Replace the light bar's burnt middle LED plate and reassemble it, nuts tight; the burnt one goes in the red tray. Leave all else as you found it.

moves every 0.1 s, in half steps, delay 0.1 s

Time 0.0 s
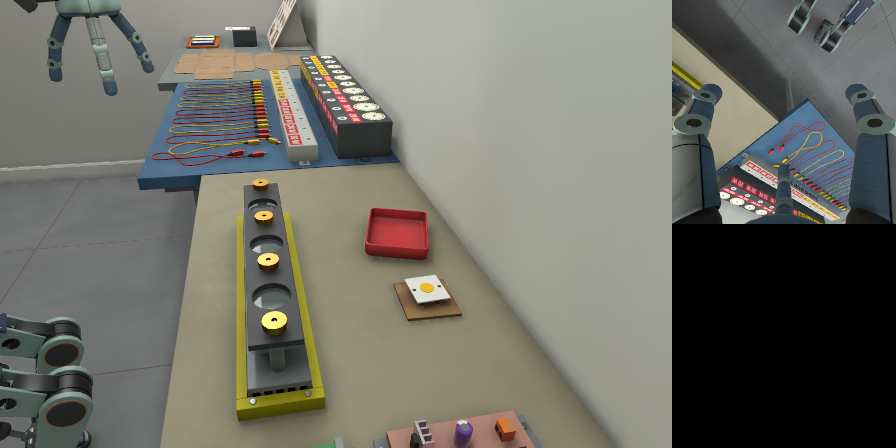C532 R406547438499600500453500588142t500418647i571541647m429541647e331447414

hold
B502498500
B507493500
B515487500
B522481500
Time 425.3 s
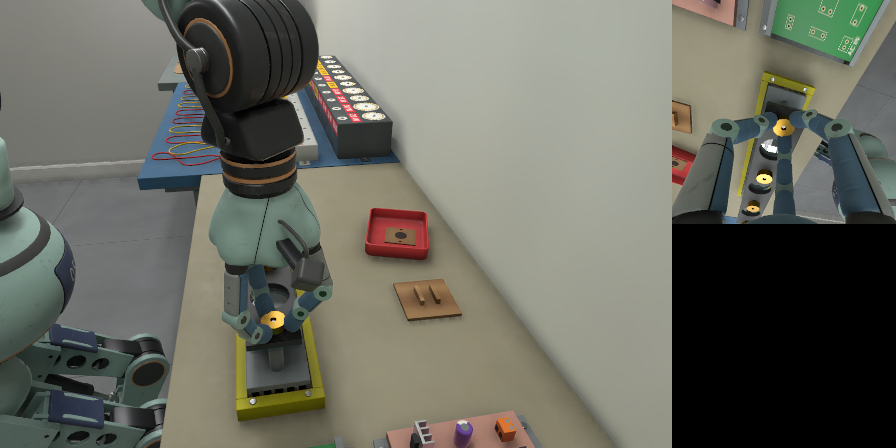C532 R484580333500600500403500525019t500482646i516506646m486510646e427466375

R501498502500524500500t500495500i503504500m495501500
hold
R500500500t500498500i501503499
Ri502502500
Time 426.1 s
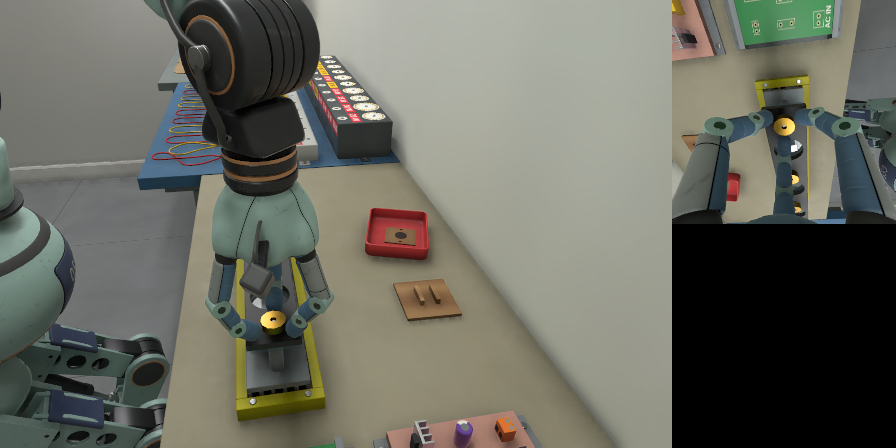C532 R484580333500600500408500538031t500477646i521511646m480512646e427466375

R500500500500400500500
R500500500498398501500
R500500500498400501500
R500500500500398500500
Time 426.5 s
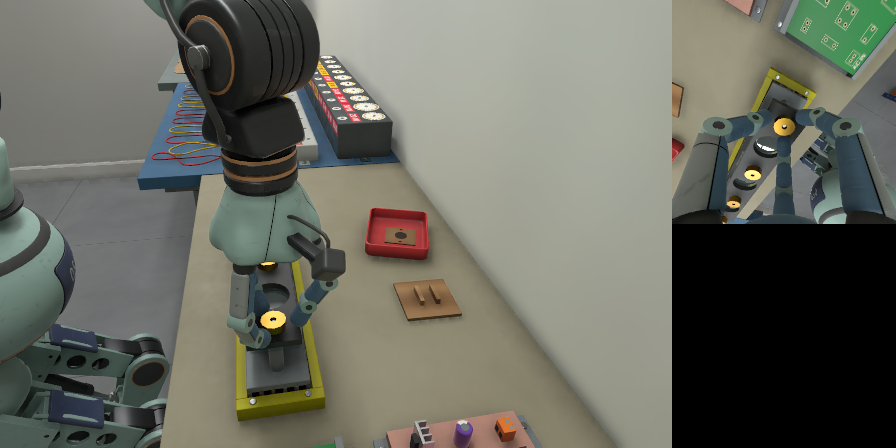C532 R484580333500600500406500467032t500476646i521512646m479512646e427466375

R500500500500396500500
R499500498500398500500
R500500500500398500500
R500500500500398500500t500503500i496498500m503498500
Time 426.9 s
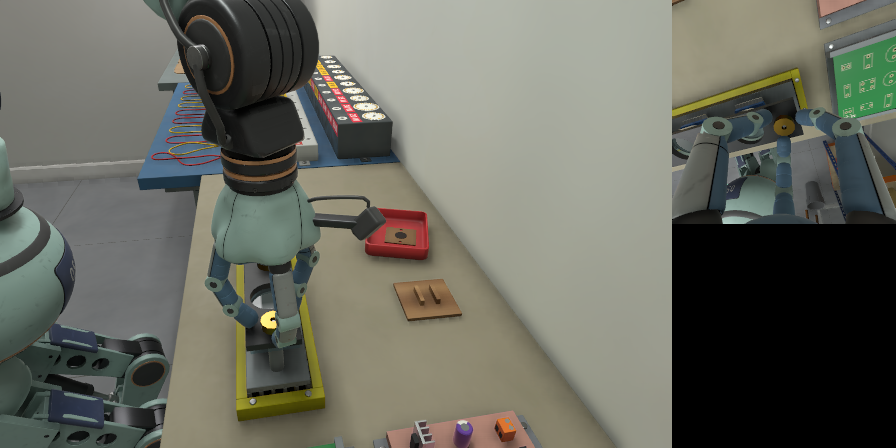C532 R484580333500600500456500410032t500476646i521512646m479512646e427466375

R500500500500396500500
R500500500500402500500t500503500i496498500m503498500
R500500500500442500500t500503500i496498500m504498500
R500500500500486500500t500503500i496498500
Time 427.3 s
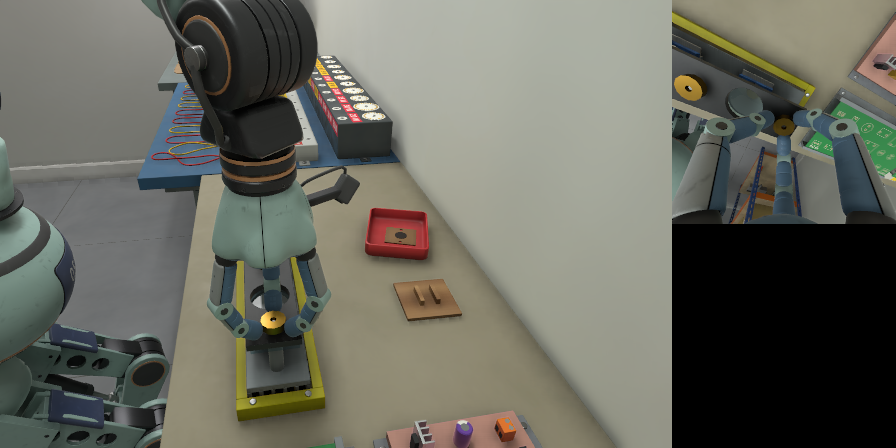C532 R484580333501600500526500403025t500479646i517510646m482510646e427466375

R500500500500534500500t500503501i496497500m501500500
R500500500500572500500t500503501i501500500m499501500
R500502500500588500500t500503499i493497497m506496498
R500502500500590500500t500513493i481491489m518489490
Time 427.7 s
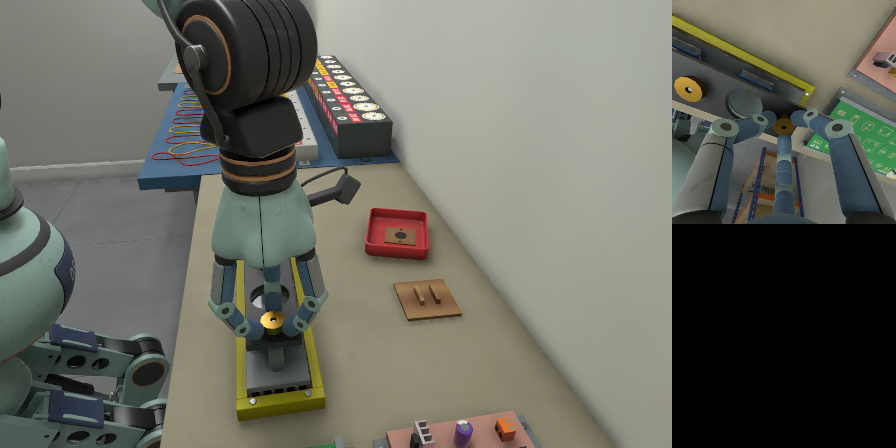C532 R484580333500600500494500400023t500481647i517509647m483510647e427466375

R499500498500590500500t500521487i471485480m528484481
R498500501500586500500t500517490i474490484m522486485
R498498501500552500500t500515492i475494486m518485487
R499498498500518500500t500516491i471495484m519481486
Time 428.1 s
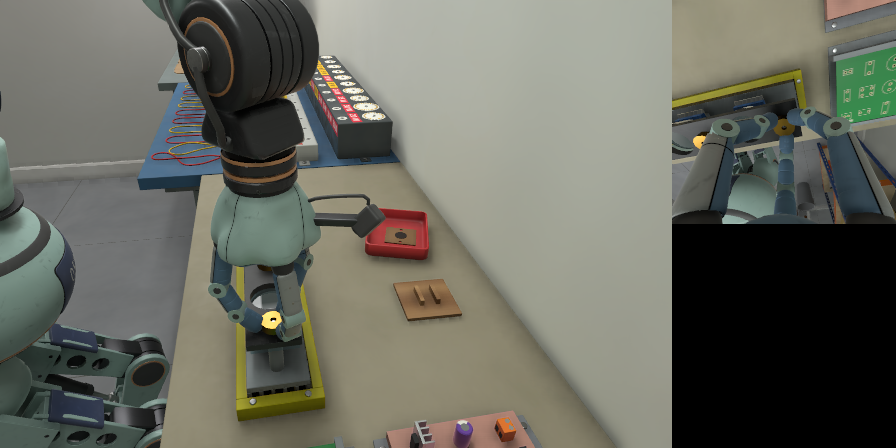C532 R484580333500600500440500420018t500484645i517503646m488512645e427466375

Rt500519489i467494481m521479483
Rt500521487i465493478m523477480
R500498500500504500500i465494478
R500498500500524500500i465495478m523477480
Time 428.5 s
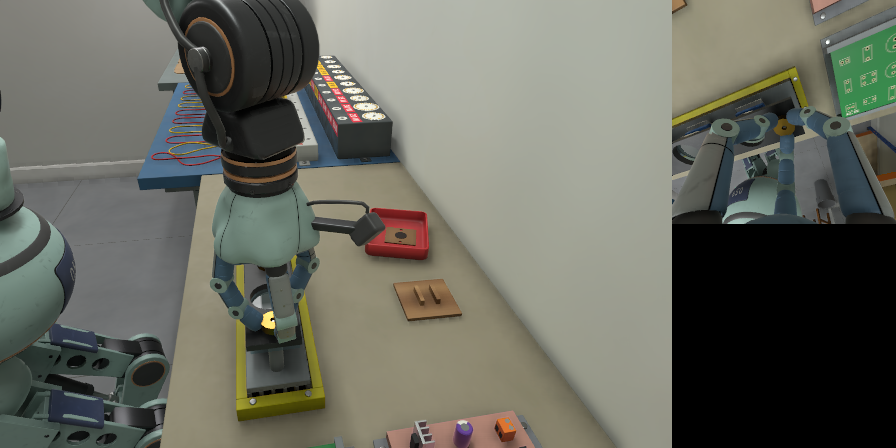C532 R484580333500600500434500425017t500484645i517503646m488512645e427466375

R500498500500544500500m523476480
R498498501502552499500i464496478
R497498499501552497500
R497498499500534500500t501521488i464497478m522474479
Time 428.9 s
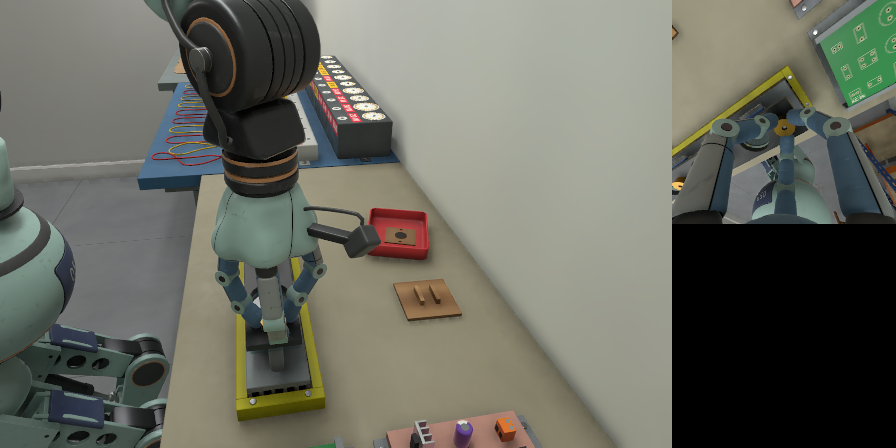C532 R484580333500600500414500450017t500484645i516503646m488512645e427466375

R498498501500512500500
Rt501521488i463498478m522473479
hold
Rt501516491i470497483m520480484
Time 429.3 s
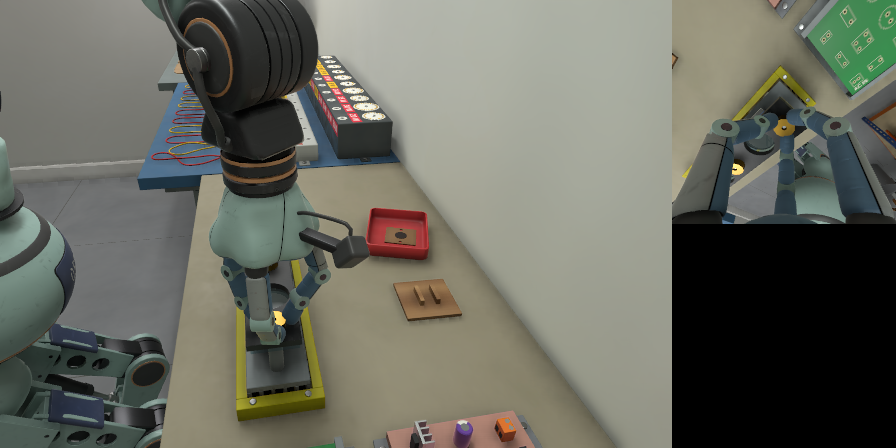C532 R484580333500600500409500458017t500484645i516503646m488512645e427466375

Rt500506497i490498496m506492496
Rt500499500i501500500m499500500
Rt500497500i502502500m497501500
Rt500496500i503503500m496502500
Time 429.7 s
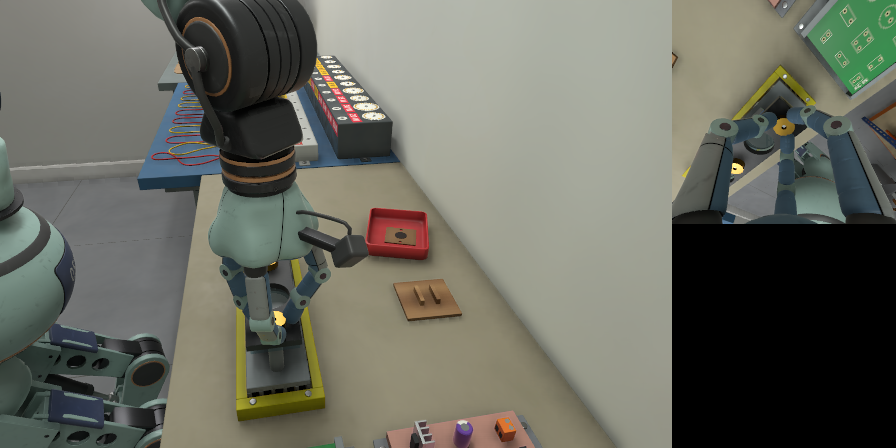C532 R484580333500600500409500458022t500481645i519502646m487513646e427466375

hold
Rt500499500i501503500
Ri502503500m498500500
Rt500499501i501505501m497499501
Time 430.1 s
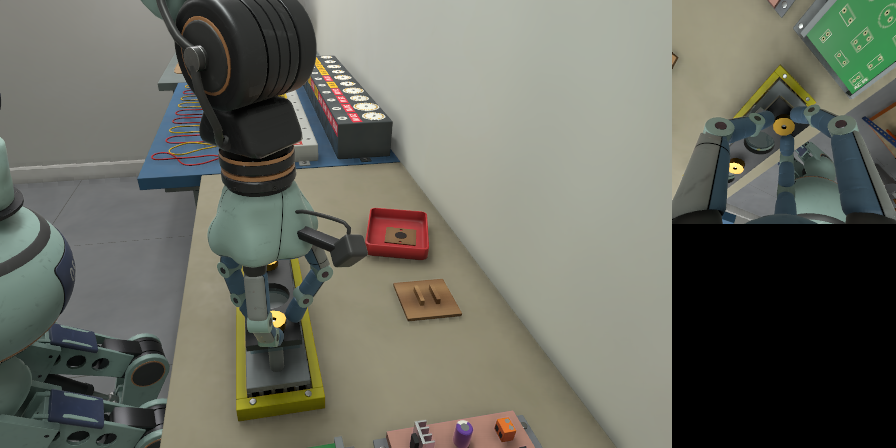C532 R484580333500600500409500459027t500479645i521506646m483514645e427465375

Rt500498501i501505501m496499501
Rt500497501i500504501
Ri500503500
Rm498499500
hold
